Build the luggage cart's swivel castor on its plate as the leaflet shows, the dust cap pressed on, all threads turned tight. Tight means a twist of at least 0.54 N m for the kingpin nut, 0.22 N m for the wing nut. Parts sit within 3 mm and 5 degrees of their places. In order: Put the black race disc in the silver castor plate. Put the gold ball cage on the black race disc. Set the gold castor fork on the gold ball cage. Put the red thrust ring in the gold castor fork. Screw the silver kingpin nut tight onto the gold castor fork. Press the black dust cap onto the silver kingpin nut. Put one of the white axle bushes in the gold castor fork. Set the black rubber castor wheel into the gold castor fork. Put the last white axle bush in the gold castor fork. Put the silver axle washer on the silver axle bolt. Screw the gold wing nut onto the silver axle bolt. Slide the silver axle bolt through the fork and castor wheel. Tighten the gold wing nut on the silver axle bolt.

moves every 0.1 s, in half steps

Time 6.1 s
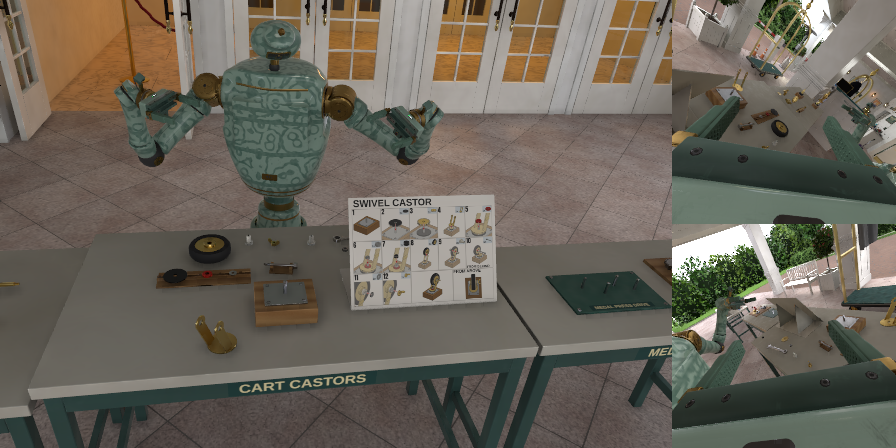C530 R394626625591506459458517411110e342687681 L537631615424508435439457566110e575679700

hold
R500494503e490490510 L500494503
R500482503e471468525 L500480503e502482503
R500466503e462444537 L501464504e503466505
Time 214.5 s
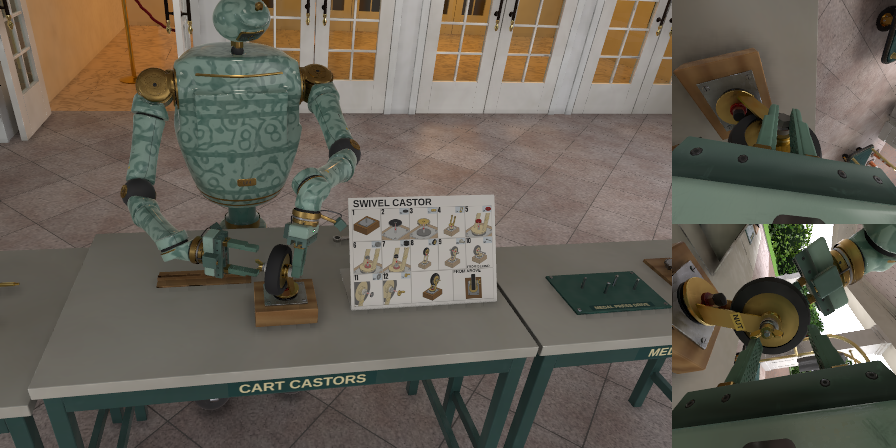C530 R463676510598499478500400505060e366674580 L484685505488593465478464409015e512640593

R512498545480500507500
R511492544481498504500
R509480533481498504500
R504470519481498504500
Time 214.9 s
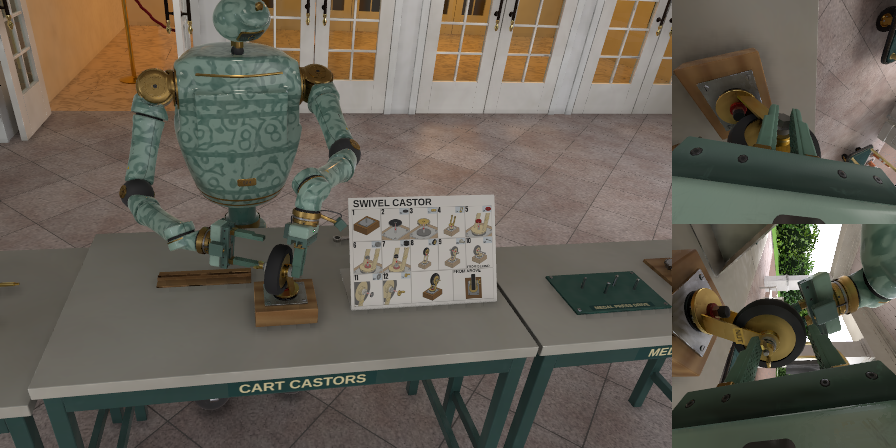C530 R465673517598500478505402521061e363677584 L484685505488593465479463409015e512640593

R501468504481498504500
R499466491481500504500
R495474482481500504500
R493484476480500502500
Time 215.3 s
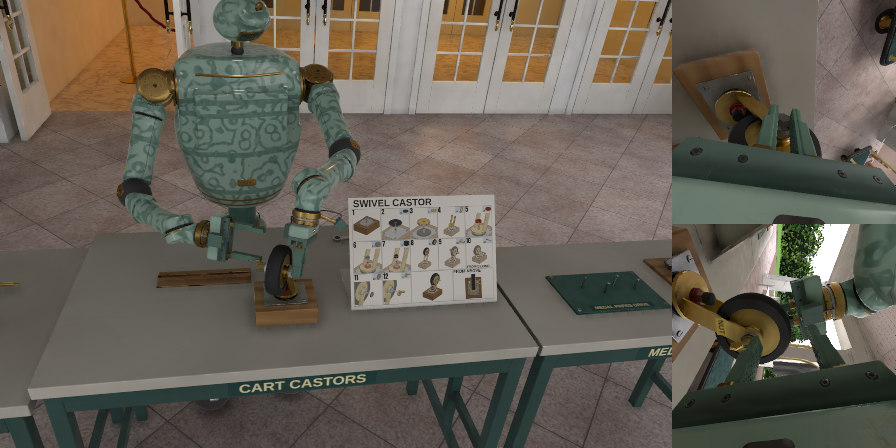C530 R465668516598500479507406533060e362675582 L484685505489593465479463409015e512640593

R492494471480500502500
R493504473481500504500
R496518481481500504500
R497528490479500505500
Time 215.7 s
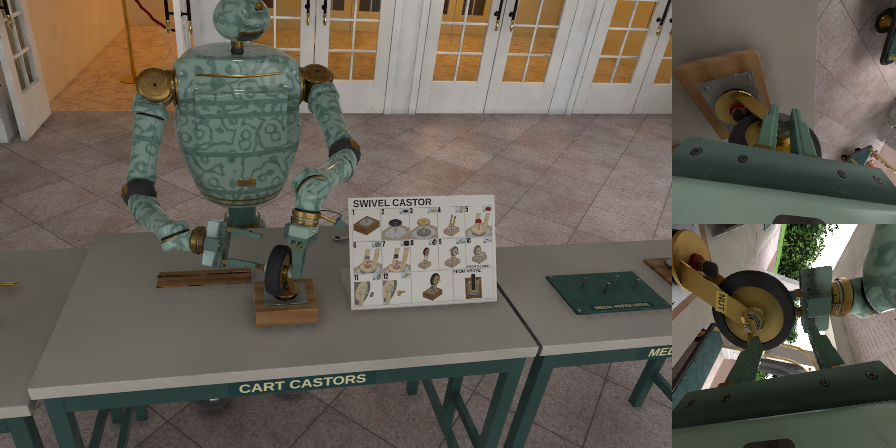C530 R463670510598499479509413548059e366675580 L484685505489593465479463409015e512640593

R500534503480500507500
R503536515482500505500
R506534525481500504500
R509530533479500505500
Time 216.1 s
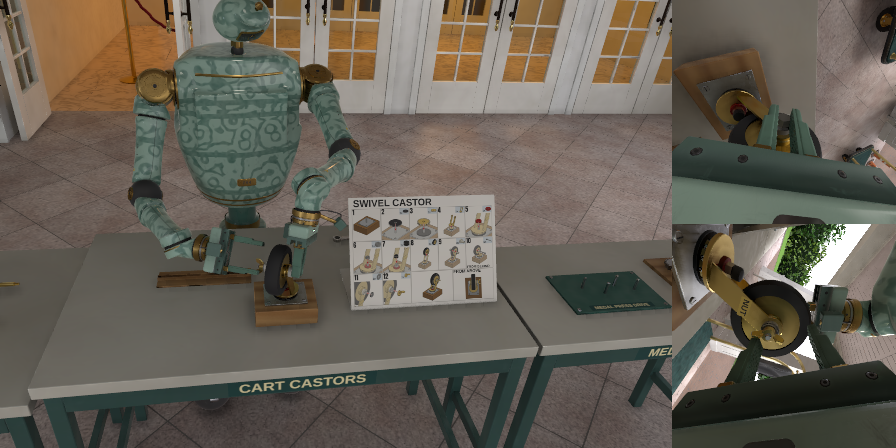C530 R464677513598499479512422561060e369677585 L484685505489593465478463409015e512640593

R510522539480500507500
R512508541482500505500
R509494537482498505500
R508482531481498504500
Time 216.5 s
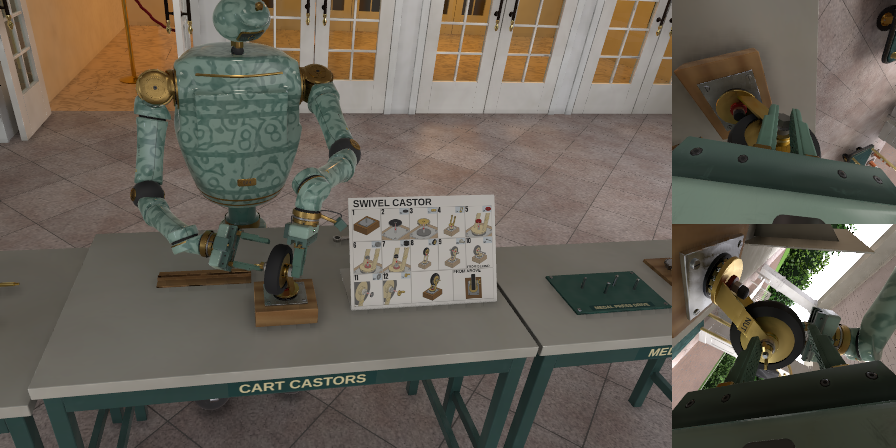C530 R466678521598500478516433572060e368681591 L484685505488593465478464409015e512640593

R504474517481498504500
R502470503481500504500
R499468491481500504500
R497470485481500504500
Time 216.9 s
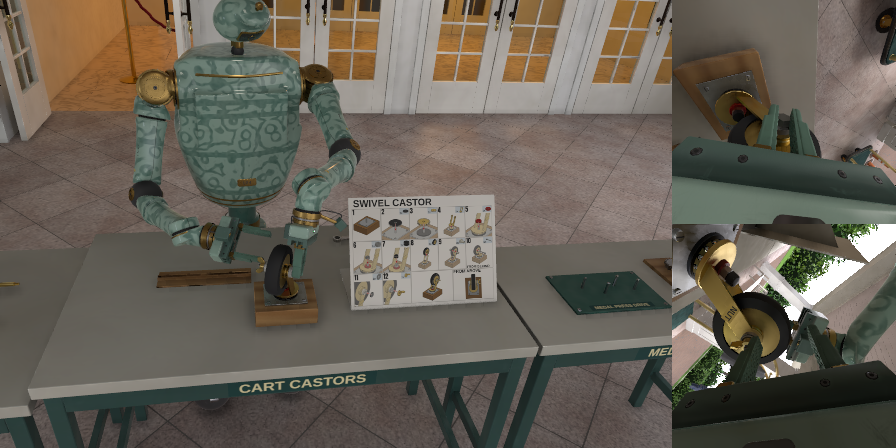C530 R466673521598500478518442580060e367680590 L484685505489593465479463409015e512640593

R494478477480500502500
R492494474478500503500
R493508473479500505500
R494518475481500504500
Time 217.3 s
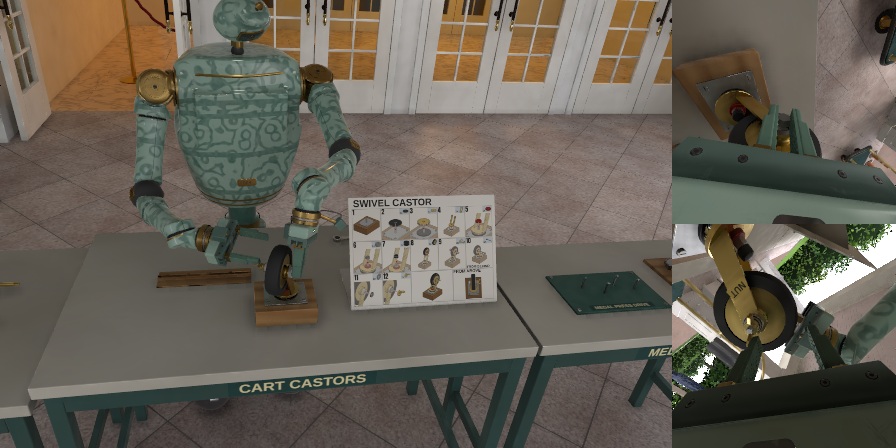C530 R465671516598500479519456588059e369679587 L484685505489593465479463409015e512640593

R494530485481500504500
R499538498481500504500
R501542509481500504500 L500500500500500500500
R503544515482500505500 L500500500
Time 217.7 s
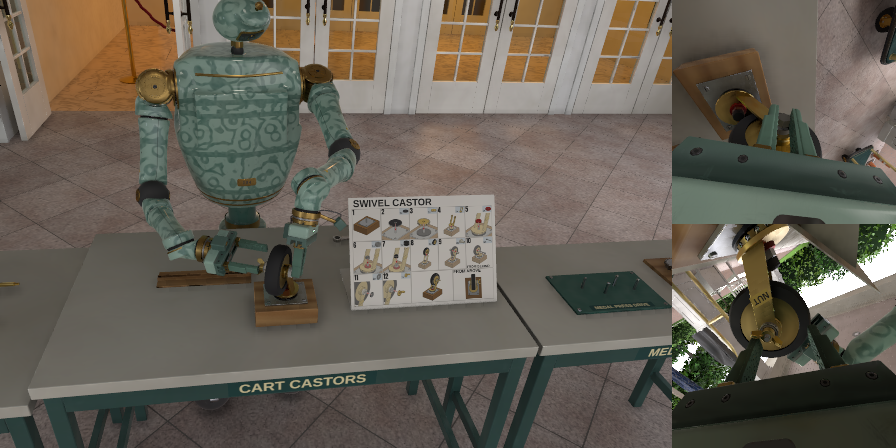C530 R465679515598498479520473594060e373680588 L484685505489593465478463409015e512640593

R505542521483500507500
R506528523483500507500
R505514518489500505500
hold
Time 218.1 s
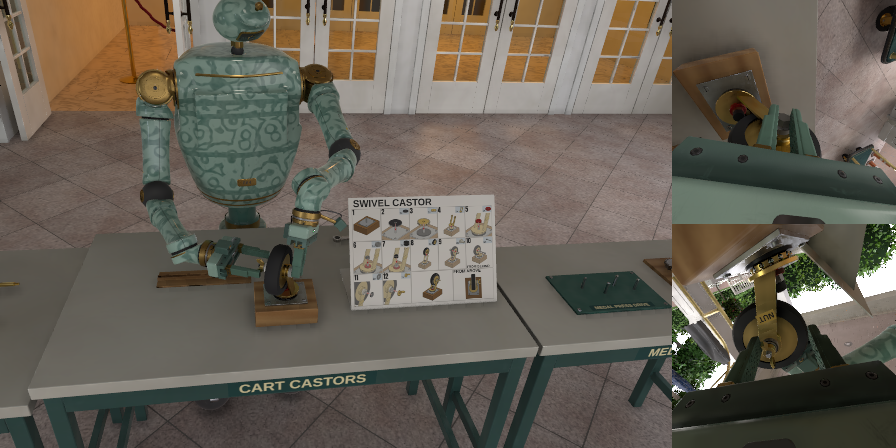C530 R465684518598500478522484596060e375682593 L484685505488593465478463410015e512640593

hold
hold
R499490481502498499483
R497478458502498499475
R503474459
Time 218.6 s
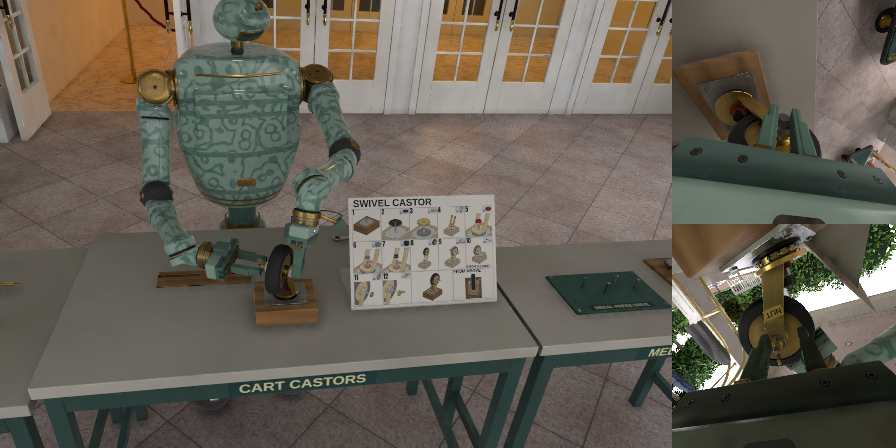C530 R465683513598500479521483596035e375680589 L485685505489593465479463409015e512640593

R509480471 L497498502
R507490485
R502496496
hold
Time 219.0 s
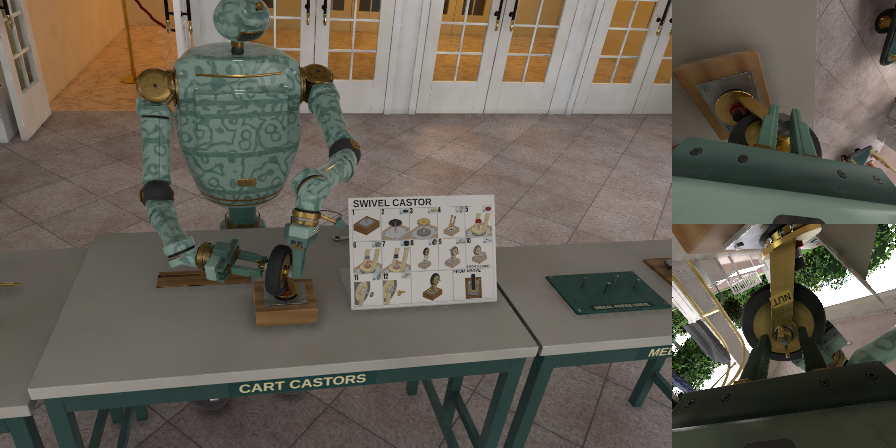C530 R466680509598499479521483596035e377678585 L484685505489593465479463409015e512640593

R498498501500500500464
hold
hold
hold
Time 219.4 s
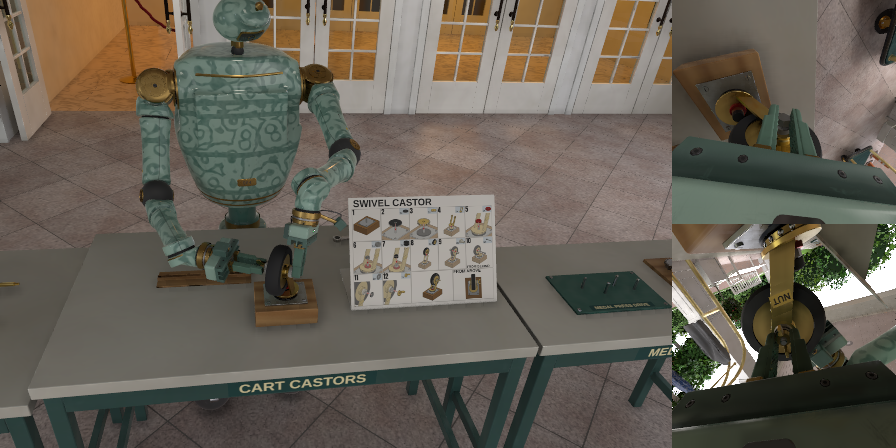C530 R466680510598499479521483596016e377678585 L484685505489593465479463409015e512640593

R498498501504502499500
R498498501521502495500
R500500500542500490500
R500500500552500487500
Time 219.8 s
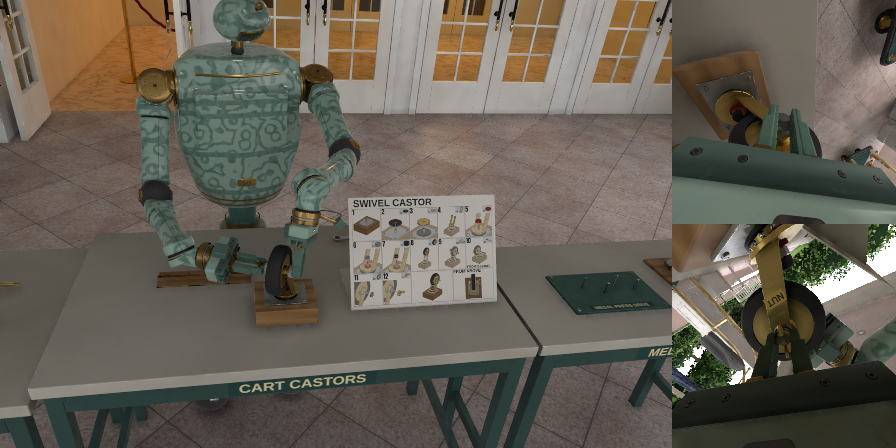C530 R466680509598499479519462590016e376677585 L484685505489593465479463409015e512640593

R498500501554502489500
R498498501554502489500
R498500501552500487500
R498500501540500491500
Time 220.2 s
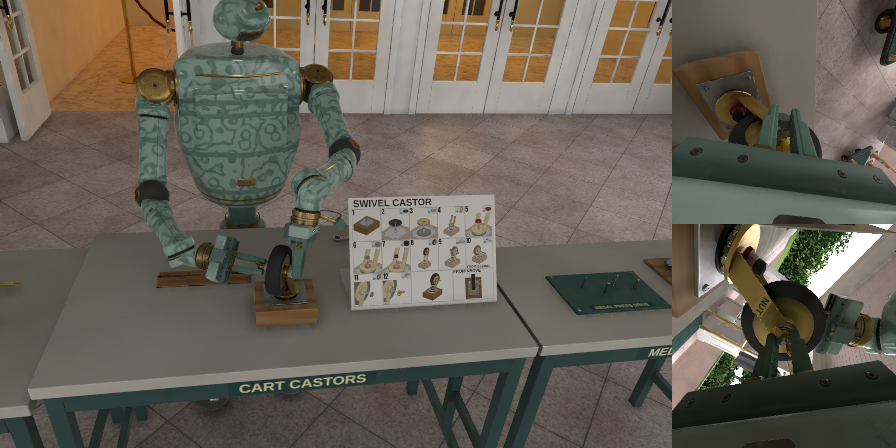C530 R466680509598499479514429569016e374677583 L484685505489593465479463409015e512640593

R500500503525500494500
R498498501519502496500
R498498501519502496500
R498500501519500496500e490496493
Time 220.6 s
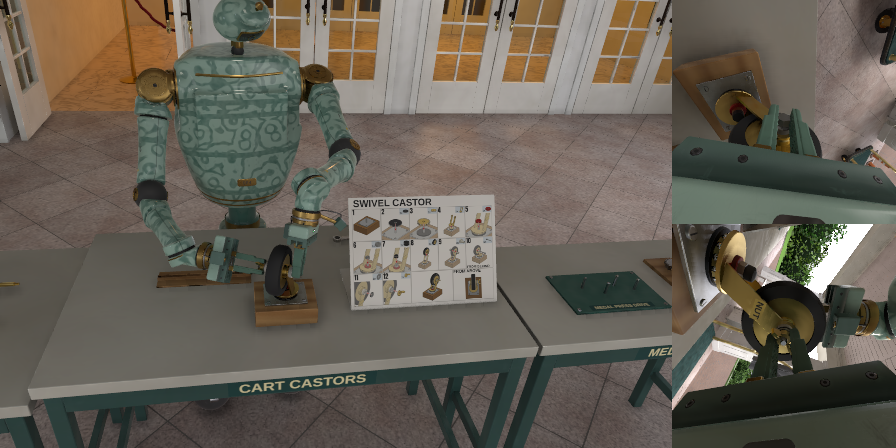C530 R466680510598500478513420559016e373677583 L484685505489593465479463409015e512640593

R498500501518500495500
R498500501519500496500
R498498501518500497500
R498498501518500497500
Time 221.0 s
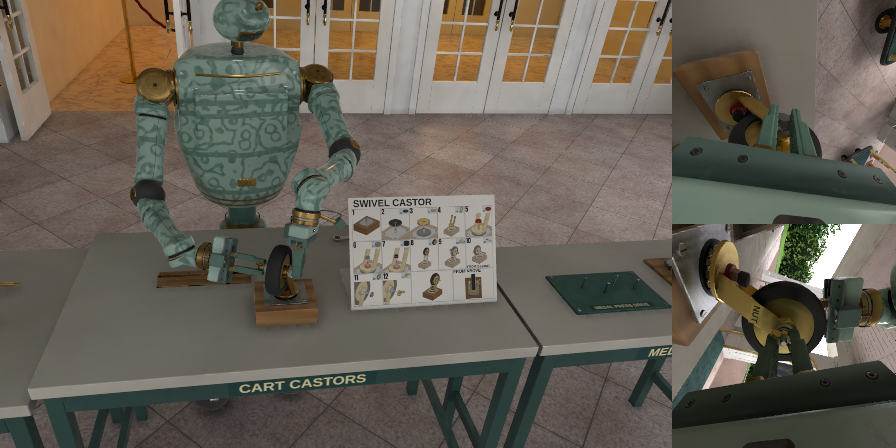C530 R467680510598500479510412547016e372676582 L484685505489593465479463409015e512640593

R498498501519500496500
R498498501521500495500
R498498501521502495500
R498498501494500502500
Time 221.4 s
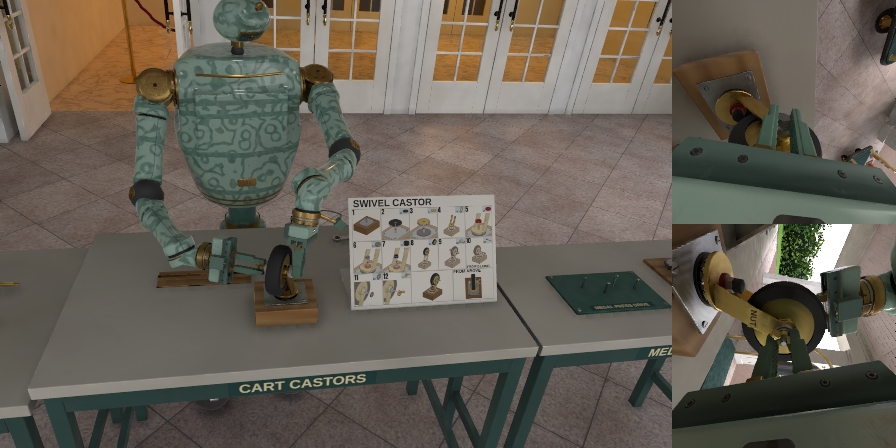C530 R467680510598500479508407536016e371676581 L484685505489593465479463409015e512640593

hold
hold
hold
hold
R498498501527502493500
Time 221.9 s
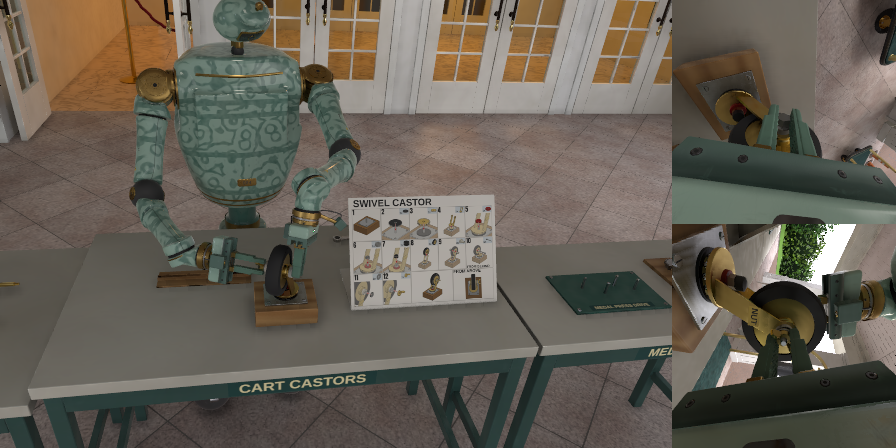C530 R467680510598500479508408539016e371676581 L484685505489593465479463409015e512640593

R497498502552502487500
R497498502541502488500
hold
hold
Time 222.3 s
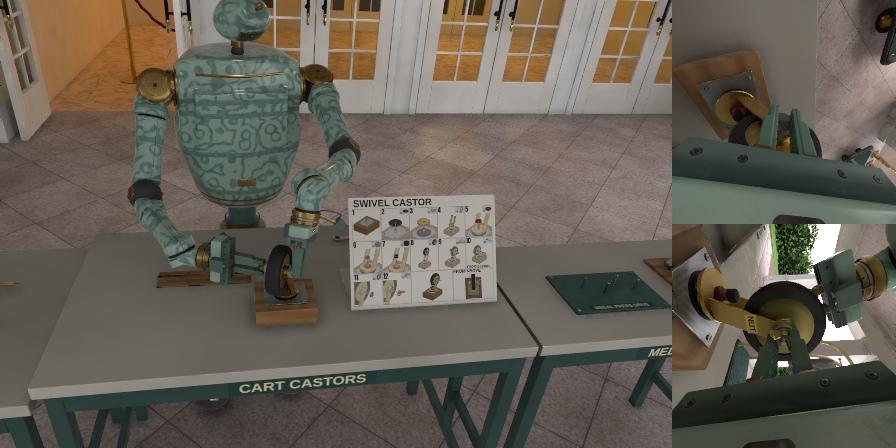C530 R466681510598499478503402518016e370675581 L484685505489593465479463409015e512640593

R497498502503500498533
hold
hold
R500498500
R496498501
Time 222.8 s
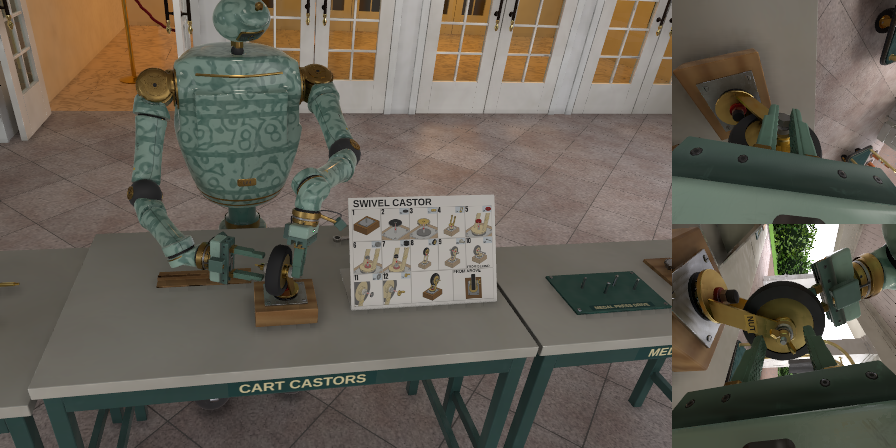C530 R466680510598499478502401516049e370675581 L484685505489593465479463409015e512640593

R473498507
R449500514497500502500
R440500513485498513500
R445500509470496524500
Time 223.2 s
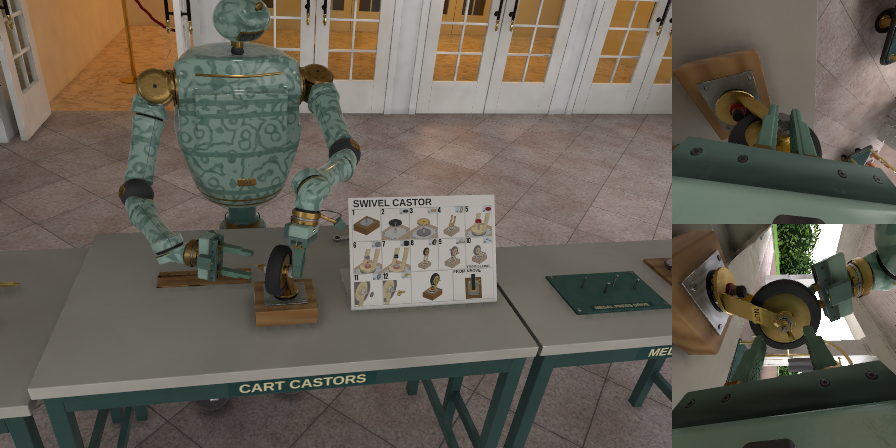C530 R459681511598500478505402518049e361676583 L484685505489593465479463409015e512640593

R456502504457492533500
R466504500447488540500 L501498502500496500500
R472502498444484542500 L510498507500480500500
R473502497444480542500 L519498513500460500500
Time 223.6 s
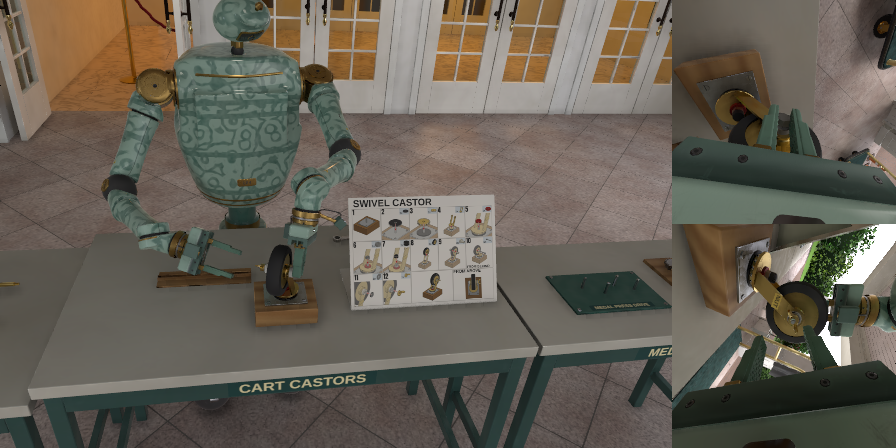C530 R449681512596521481528422556049e352671580 L485685506491593464485463408015e513641594

R474502498444476539500 L522498521500446500500
R476502500446474538500 L524498527500440500500
R476504500446472538500 L522498531500438500500
R478502501446468538500 L519498533502438499500
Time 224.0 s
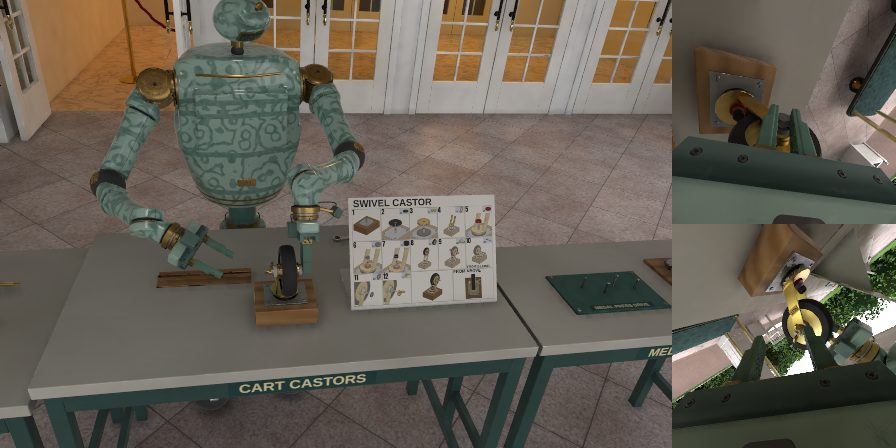C530 R443682511590542484532464587049e347666575 L490685511507593464526463411015e516644596

R481502501449466539500 L514498534502438499500
R482502503449466539500 L511498536500438500500
R483502507449464536500 L507498537500438500500
R483500507452462536500 L502498538500438500500
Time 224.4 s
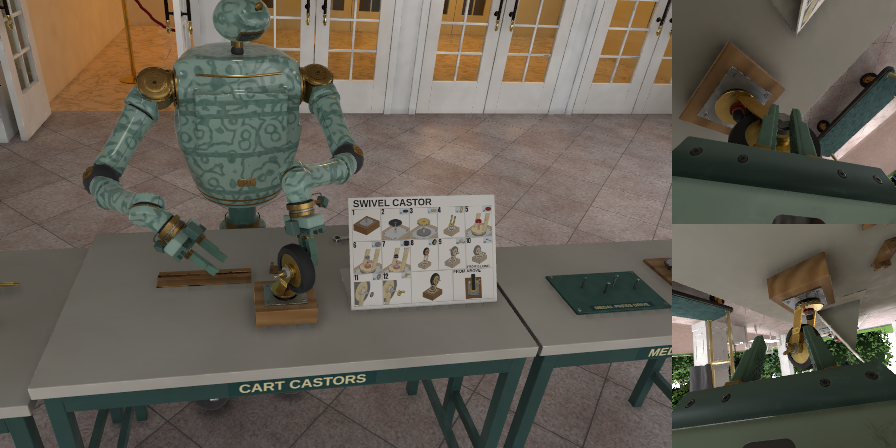C530 R440683512579560485512509599049e345660571 L493685519523593471564463432015e515646597

R485500506453462538500 L495498538502438499500
R487502506453460538500 L491498536502440499500
R486502508454458540500 L490498534500442500500
R485502506457458540500 L486498532500442500500
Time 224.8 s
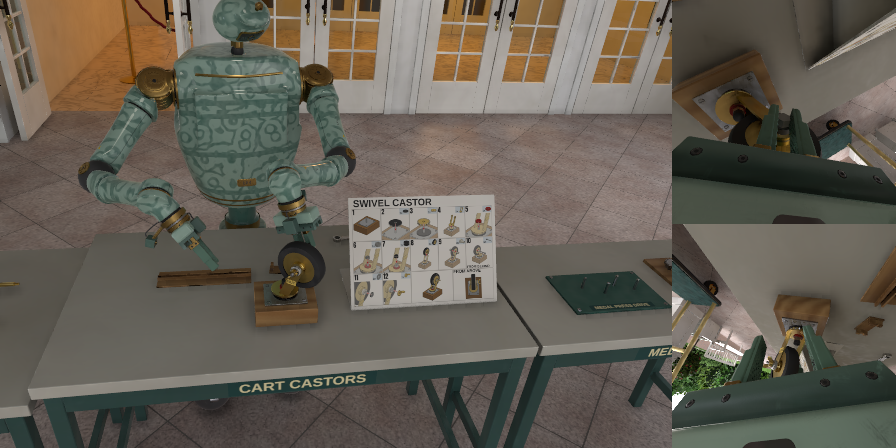C530 R436684513563575482475543587049e345656567 L491685526534593485587463468015e509648596

R481504504457458540500 L482498530500444500500e476490487
R476506500460458540500 L480498527500446500500e490474483
R472506495463458545500 L479496522500450500500e498460480
R470506492465458547500 L481496518498458501500e502458482
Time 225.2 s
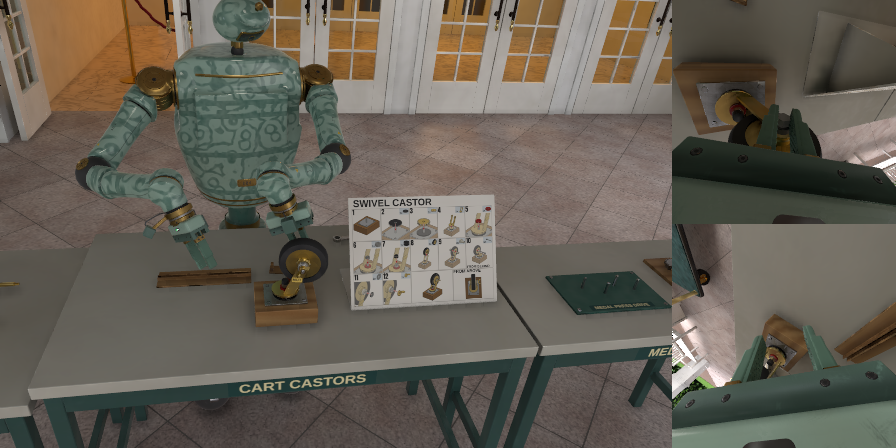C530 R432685513548584474441552561049e345652564 L488685531538593498593462502015e506643592

R466508490469460549500 L488496511498474501500e502472489
R459510487471460552500 Le502490496
R455510485475460555500
R454510483479462557500 L498496501
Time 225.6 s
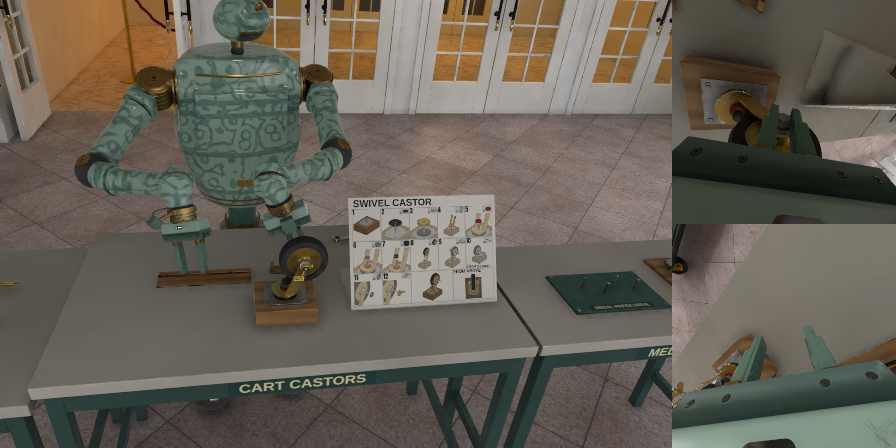C530 R423688509519590462407529522049e347648561 L486685533537593504591463517015e506640591

R459510487485468552500
R466506490492474540500
R479502495496486522500
R493500500499496508500
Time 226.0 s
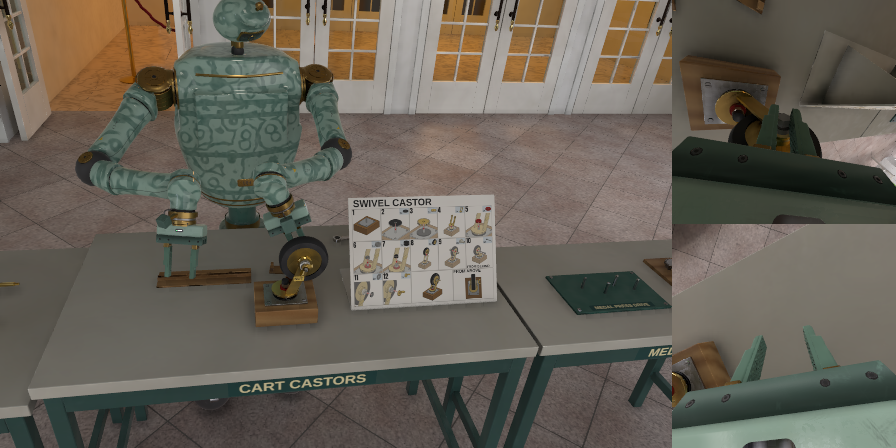C530 R417689506501590456400502502049e349646559 L486685533537593504591463517015e506639591

hold
R501500502
L498498501500500500525
hold
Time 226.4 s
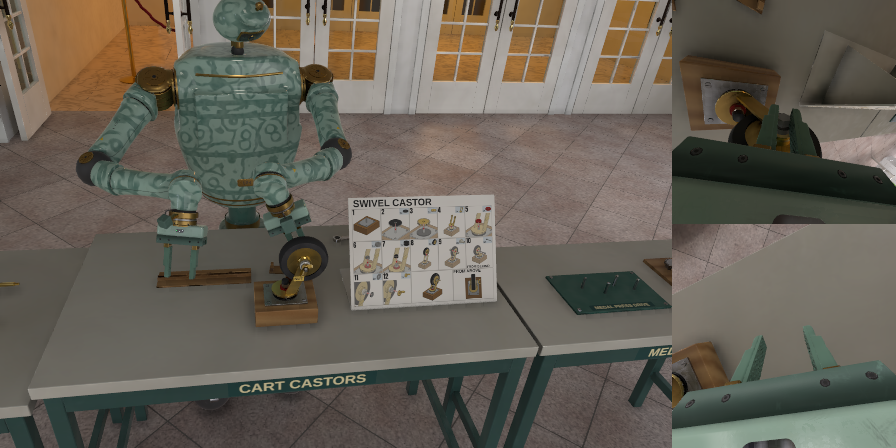C530 R416690506499590456400500502049e349646559 L486685533537593504591463516017e506639591

hold
hold
L500494500
L490472500498500501500e507470490
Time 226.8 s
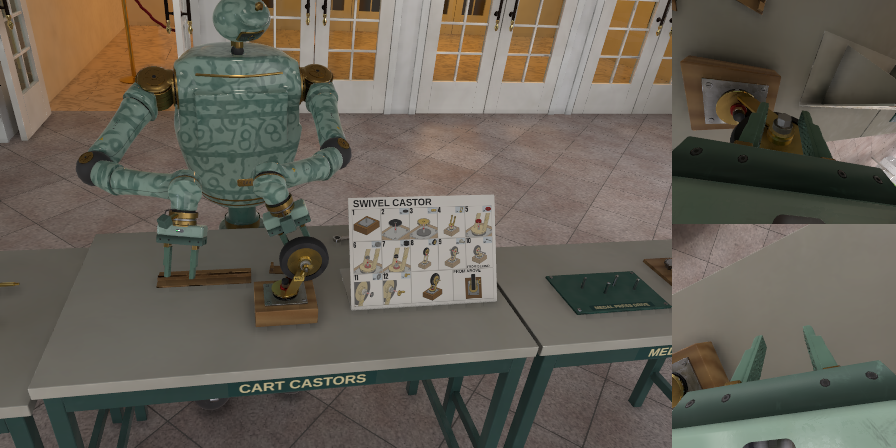C530 R416690506499590456400500502049e349646559 L486685533537593504591463516040e506639591

L477448499e509438481
L471436501498502501500e508424480
L469438505500508503500e507430485
L465464523496524508500
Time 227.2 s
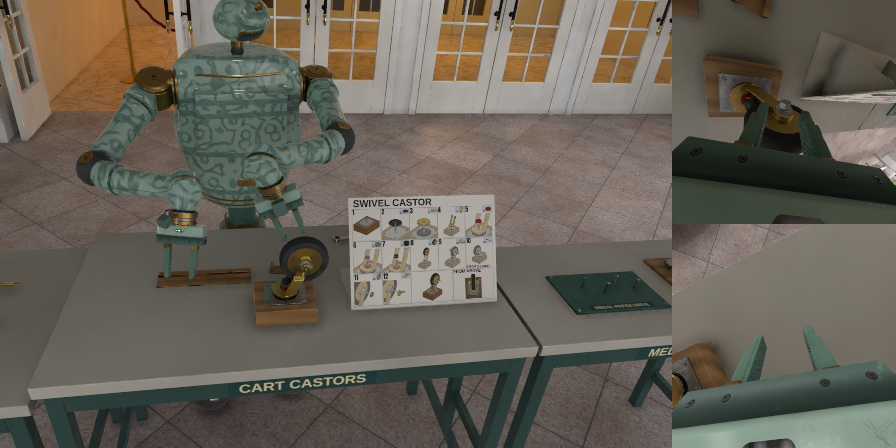C530 R416690506499590456400500502049e349646559 L481674533537593502592463515040e508625587

L457496543489544512500
L453522558484560516500
L453538565480566514500
L462544564478568511500e543604560
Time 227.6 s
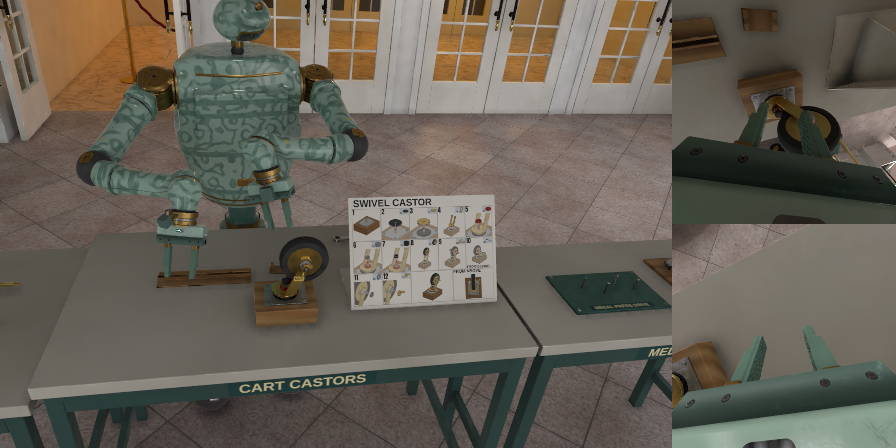C530 R416690506499590456400500502049e349646559 L470676545523595478594473479040e518635594

L475542562479566505500e537602569
L496536557482560498500e540582574
L514534551483554493500e549560576
L536534548485552489500e556548586
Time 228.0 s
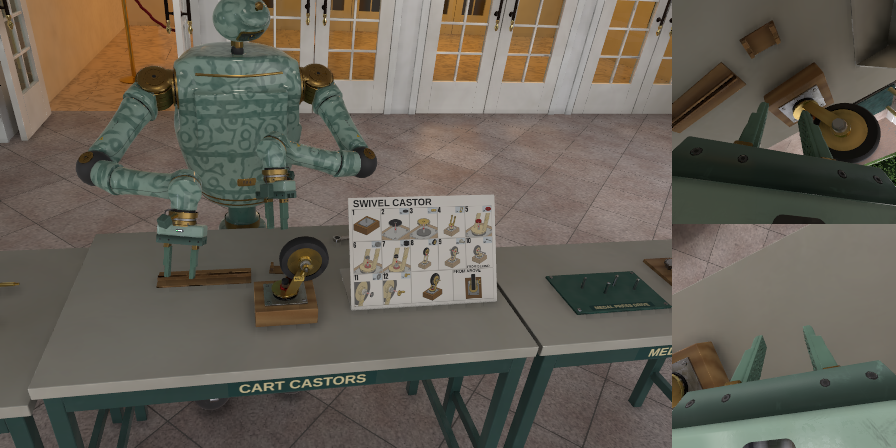C530 R416690506499590456400500502049e349646559 L468684557507590457575467443040e528653610

L557534546486552483500e570530595
L579532542488554476500
L597530540491554470500
L601528536494554460500
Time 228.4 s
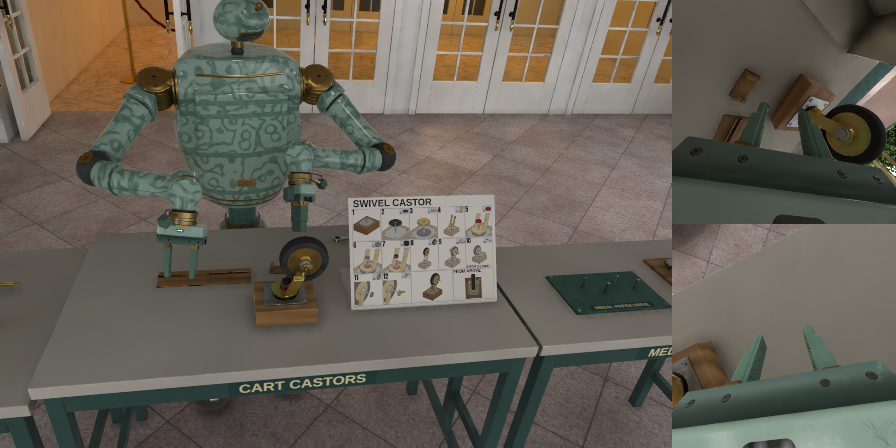C530 R416690506499590456400500502049e349646559 L484691566502585447541451423040e545654632

L595526531498554455500
L575522523504554451500
L555514515511550446500
L533508506518546443500
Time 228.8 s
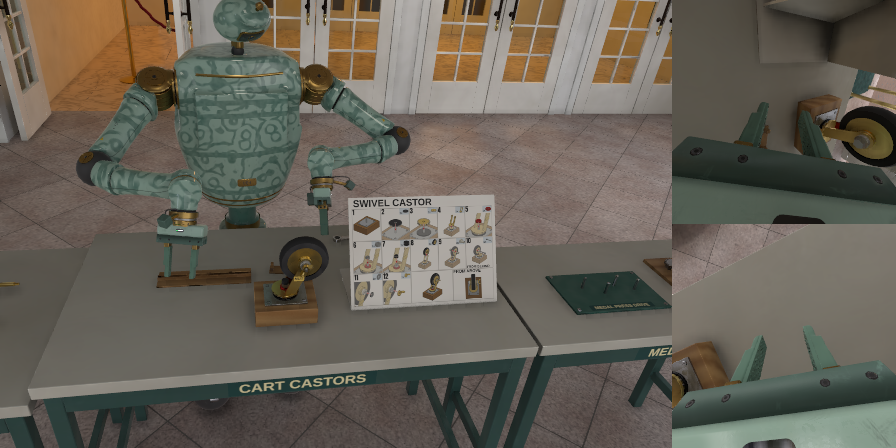C530 R416690506499590455400500502049e349646559 L500695572509583446494446416040e555646642

L517504500523544442500
L502500496527542444500
L497498495531538446500
L495498493531534454500
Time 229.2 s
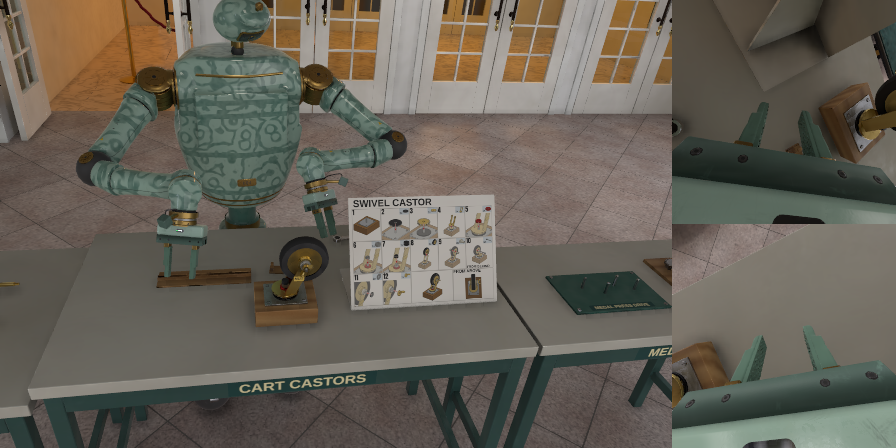C530 R416690506499590456400500502049e349646559 L503696571531584456444479420040e550646630

L497498495527530462500
L497498500517518478500
hold
L500498500
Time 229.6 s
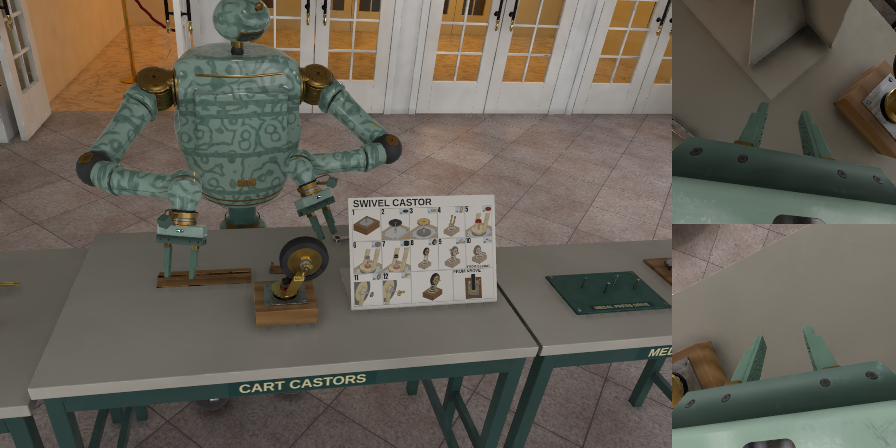C530 R416690506499590455400500502049e349646559 L503696571540583462431501428040e546646624

hold
hold
hold
hold
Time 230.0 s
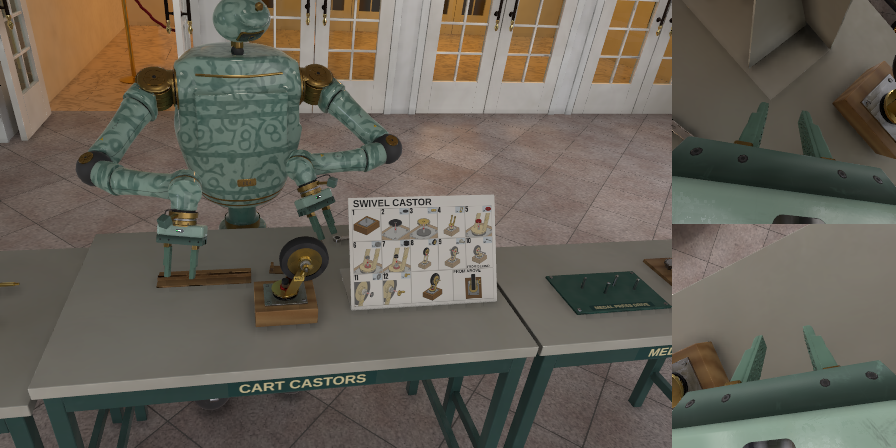C530 R416690506499590456400500502049e349646559 L503696570540583462431500428040e546646624

hold
hold
hold
hold
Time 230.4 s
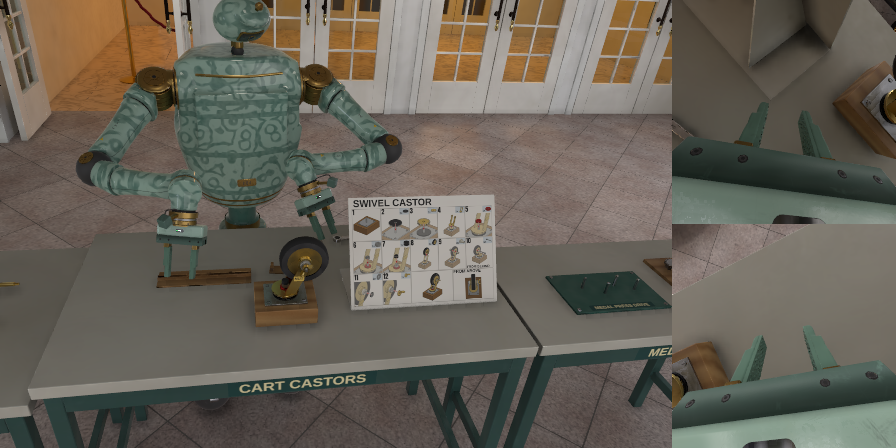C530 R416690506499590456400500502049e349646559 L503696570540583462431500428040e546646624

done
